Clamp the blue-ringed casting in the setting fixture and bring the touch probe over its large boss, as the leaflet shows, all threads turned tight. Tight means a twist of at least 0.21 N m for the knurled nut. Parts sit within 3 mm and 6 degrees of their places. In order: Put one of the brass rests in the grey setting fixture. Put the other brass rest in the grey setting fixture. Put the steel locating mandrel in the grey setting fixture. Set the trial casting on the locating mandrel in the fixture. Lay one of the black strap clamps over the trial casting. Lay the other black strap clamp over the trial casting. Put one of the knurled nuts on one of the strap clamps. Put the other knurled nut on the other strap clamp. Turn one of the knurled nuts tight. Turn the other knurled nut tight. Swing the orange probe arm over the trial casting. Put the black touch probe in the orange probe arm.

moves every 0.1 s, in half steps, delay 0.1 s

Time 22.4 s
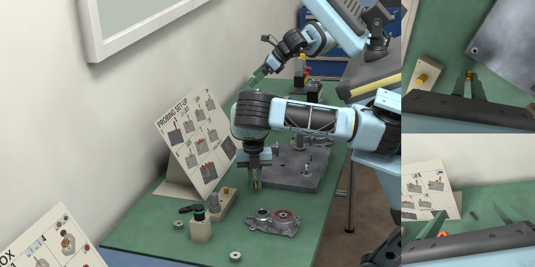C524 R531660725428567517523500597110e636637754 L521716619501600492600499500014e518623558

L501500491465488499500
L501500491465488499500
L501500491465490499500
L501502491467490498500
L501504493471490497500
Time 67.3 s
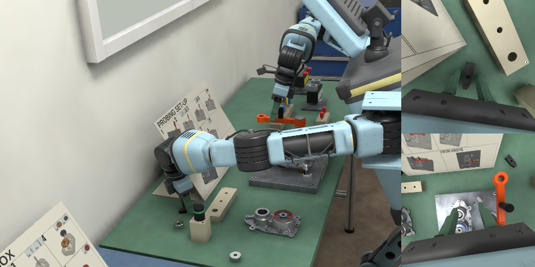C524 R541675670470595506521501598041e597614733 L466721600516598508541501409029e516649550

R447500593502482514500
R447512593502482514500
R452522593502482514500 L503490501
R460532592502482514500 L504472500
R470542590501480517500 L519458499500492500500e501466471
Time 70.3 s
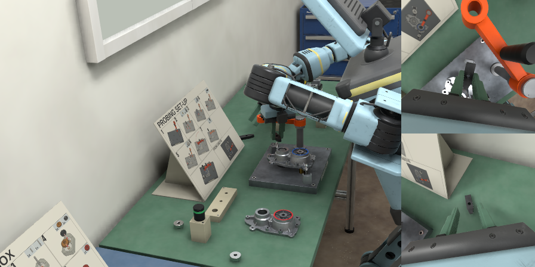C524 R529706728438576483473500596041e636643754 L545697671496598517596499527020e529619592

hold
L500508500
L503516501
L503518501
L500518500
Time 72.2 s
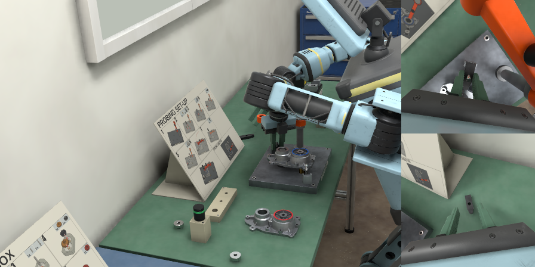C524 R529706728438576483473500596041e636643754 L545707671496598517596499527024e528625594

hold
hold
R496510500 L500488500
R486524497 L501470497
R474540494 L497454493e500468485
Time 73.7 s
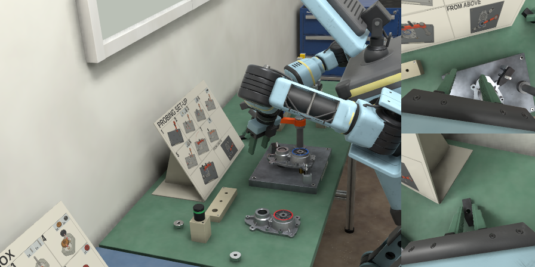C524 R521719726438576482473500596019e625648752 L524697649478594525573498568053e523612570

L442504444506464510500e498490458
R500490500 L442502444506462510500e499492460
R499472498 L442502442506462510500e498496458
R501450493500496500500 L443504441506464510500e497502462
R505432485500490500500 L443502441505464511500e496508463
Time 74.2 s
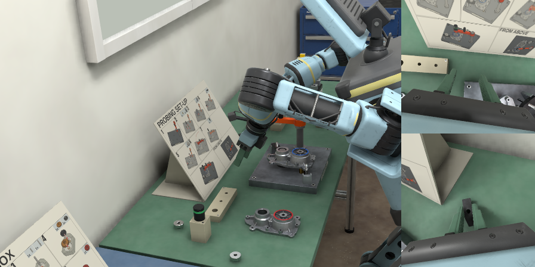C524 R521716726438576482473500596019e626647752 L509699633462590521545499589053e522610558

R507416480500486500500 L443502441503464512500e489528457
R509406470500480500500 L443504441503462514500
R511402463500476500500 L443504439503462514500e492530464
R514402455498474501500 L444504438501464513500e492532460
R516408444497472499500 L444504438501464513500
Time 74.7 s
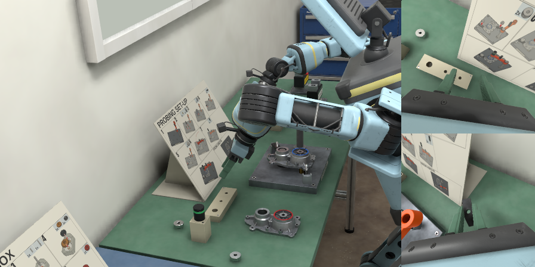C524 R524692719441576472457500590019e630640753 L494699616447584507512499599053e520616546

R516416433499470498500 L444504438501464513500
R515428420500468500500e482472494 L445504440499462513500
R518444408500468500500e477474492 L445508440499462513500e492532481
R519462399500468500500e470478491 L447510440496464512500
R519484393500468500500 L447514435496464512500
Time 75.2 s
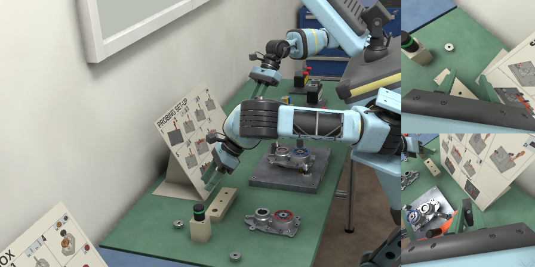C524 R529673698452576457433500575019e627633752 L480701600439578487478499597053e519623540

R517498394498470501500 L447510440496464512500
R518516395498474501500 L452518440496462510500e493538494
R518520395498476501500e447498483 L458512450496468510500e494540496
R518526395500476500500e443496478 L469512461495476509500
R519528399500476500500e442496474 L479504476498486505500
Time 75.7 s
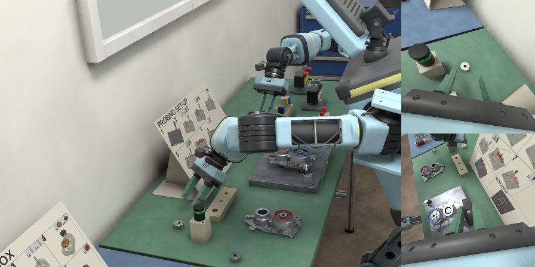C524 R534675669464576446417500555019e615632749 L467705584439571464448499585053e518631538

R526534401500476500500
R531534403498476501500 L499500498
R539536404500474500500
R547536409500474500500
R554538415498474501500e452514468
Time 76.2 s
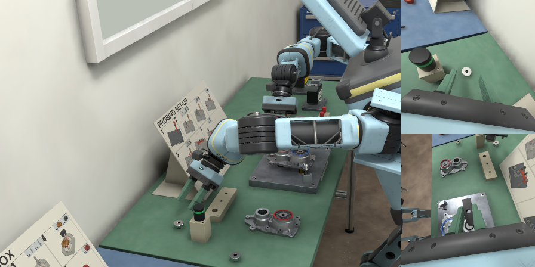C524 R543684643478576439406500534019e600633741 L466705582440570461445499583053e518632538

R564540424497474499500e460512471
R573538435500474500500
R568532450500478500500
R554528467500484500500
R533514484500492500500
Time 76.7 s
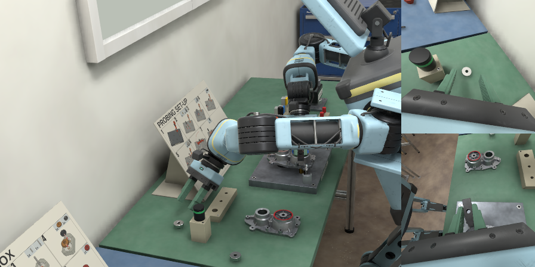C524 R561694625492576436401500512019e589637733 L466706582440570461445499583053e518632538

R515504494500496500500
hold
R500500500
hold
R500506500
R500514500
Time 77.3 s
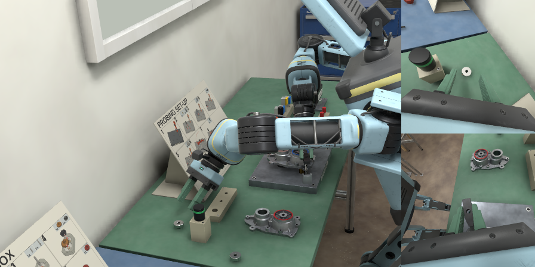C524 R564696624494576435400500510019e588638732 L466705582440570461445499583053e518632538

R498518501
R498518501
R500522500
R500530500e495510498
R500532500
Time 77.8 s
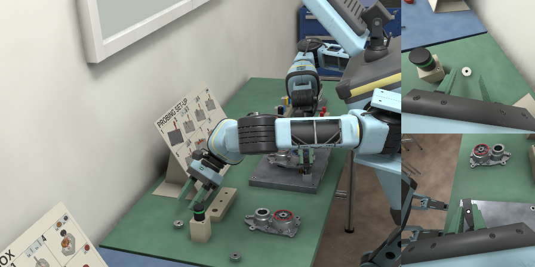C524 R564701624494576435400500510019e588641732 L466705582440570461445499583053e518632538

R500526500
R500516500
hold
hold
hold
R500500500500500500514
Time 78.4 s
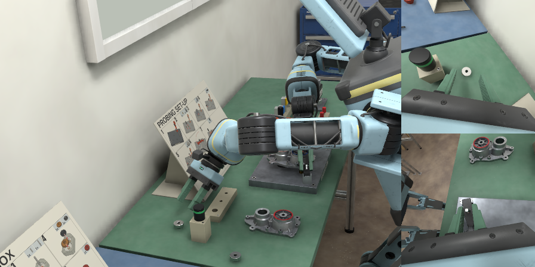C524 R563706624494576435400500510019e587644731 L466705582440570461445499583053e518633538

hold
hold
hold
R502492504 L495508498
R501474508 L487524490
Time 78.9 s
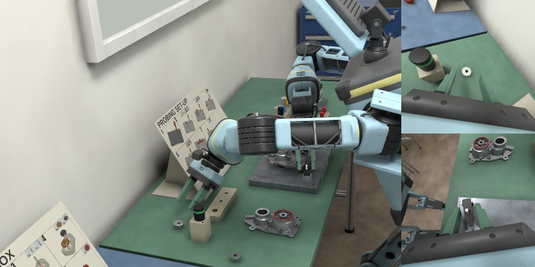C524 R564706624494576435400500510033e587644731 L465706582440570461445499583053e518633538

R502458514 L475540482
R501446517 L462550477
R497442525500508500500 L466550480
R489442537498520501500e541460526 L482540488
R484444545498528501500 L497526497
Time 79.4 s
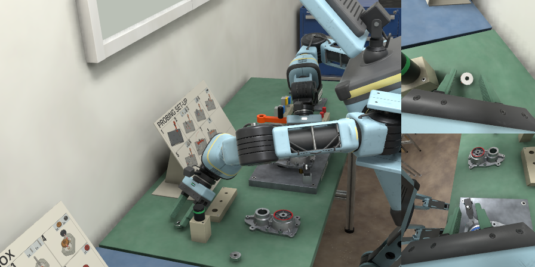C524 R563693629491576436401500514033e592638735 L458717577440570461445499583053e517639538

R480446551496534502500
R478454557496536500500 L501502502498500501464
R476460562497536499500
R475464564498536501500 L500500500500500500500
R475466566499538503500
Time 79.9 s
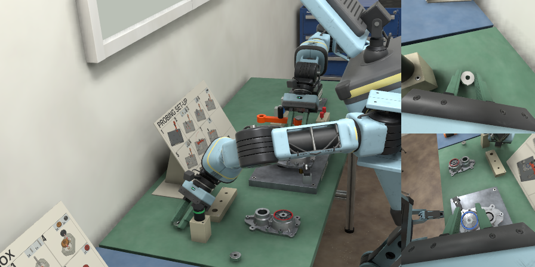C524 R557680644470574440411500545033e607630745 L458719577440569460445500583029e517641539

R474472569498538501500e559486521
R474474573498536501500
R474478573497536503500 L501490502
R475480575499538503500 L502470504500502500500
R475482577499538503500 L510456513500508500500
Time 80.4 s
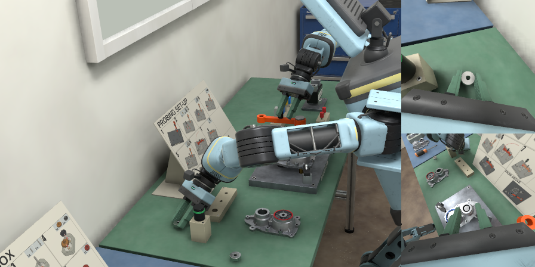C524 R550673664450572452431500573033e623628751 L458718577440570461445500583029e517641539

R474482578499536503500 L526458532500520500500
R474484580499536503500 L541468548500532500500e504472490
R474484580499538503500 L547472556500536500500e504470494
R476486579499538503500e528498504 L550478559500538500500e503476497
R474486580501538502500e522496502 L551480561500538500500e503484501
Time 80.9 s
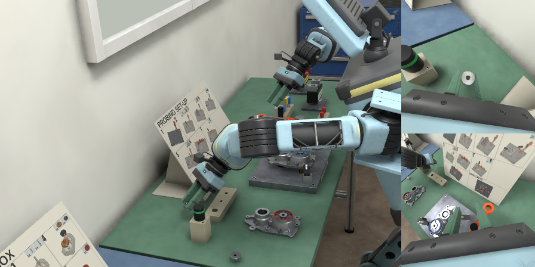C524 R543669685435570471460501592033e634630753 L467708588432569477467499594029e518634536

R474488580501536502500e518500501 L553482560500538500500e503484501
R477490581502536504500e514504503 L554482562500540500500e502484504
R479492580500538504500e512504502 L554482564500540500500e501486508
R479494580499538503500e504502500 L554484564500538500500e500486511
R479500580501536502500e500502500 L554486562500538500500e500488511
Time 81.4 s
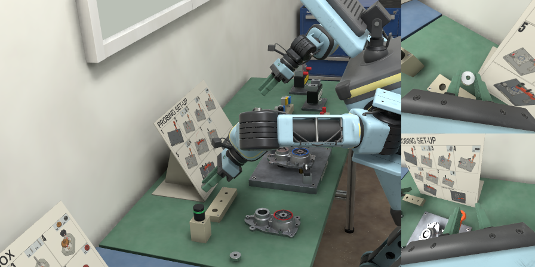C524 R536666706427568495494501600033e639631754 L481703605428569502503499600029e519629537

R479502580502536504500e496502500 L554484562502540499500e501490513
R482506568502532504500 L556484562502540499500e502488514
R487506548501524502500 L557486561500538500500e500486515
R492502529501514502500 L558484563500538500500e499486520
R496504512 L558488563499538498500e499488524
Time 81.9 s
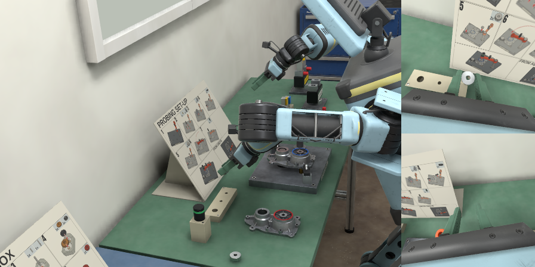C524 R531666724427567515521501598033e638631754 L496699622433569528538499592029e519625541

R500504504502502499500 L559488560499538498500e501490519
R500496500 L560480562500540500500e500484522
R499498498500500500500 L560484562502540499500e502486525
L559490560500540500500e501492528
R500498500 L559486560500538500500e501490530
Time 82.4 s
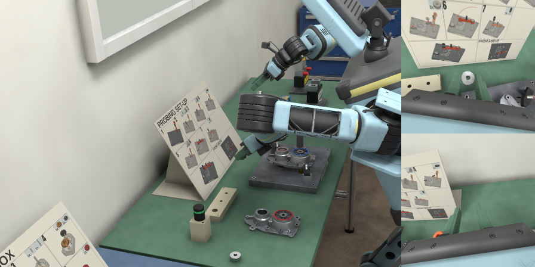C524 R531667725427567517523500597033e638631754 L512695639448569550569499573029e519622547

L561490559500538500500e502486532
L561492559502540499500e503490533
L560494557502540499500e504492535
Re499502498 L560496557500538500500e504492542
L562504557500538500500e506492547
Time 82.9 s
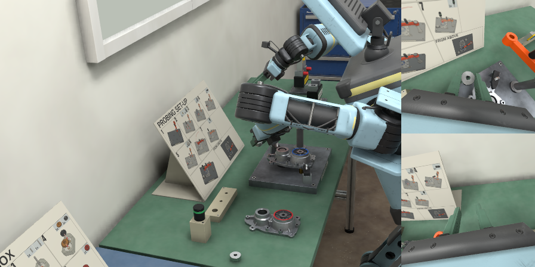C524 R531666724427566517523500597033e638630754 L528692656469569566590499543029e519619557

L560506557500538500500
L560504556500540500500
L553510545499534498500
L538510534502524499500e508498536
L524506521502514499500e505500522
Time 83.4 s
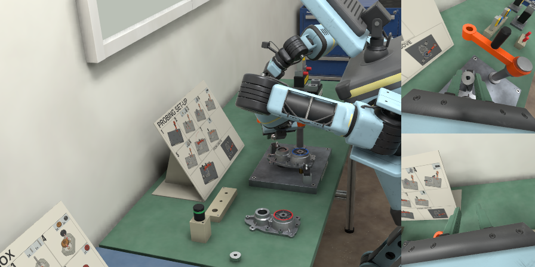C524 R531667725427567517523500597033e638631754 L543694670493569572599499511029e521618570

L510502509500506500500e500502506
L501500502500502500500e500498500
L499504498
hold
hold
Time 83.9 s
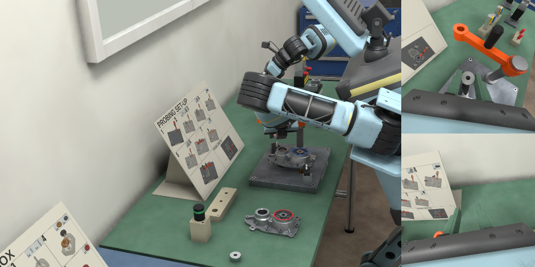C524 R531667724427566517523500597033e638631754 L545695672496569573600499506029e522618573

L500508500
L500516500
L500516500
L500512500e491524495
L500510500e490528491
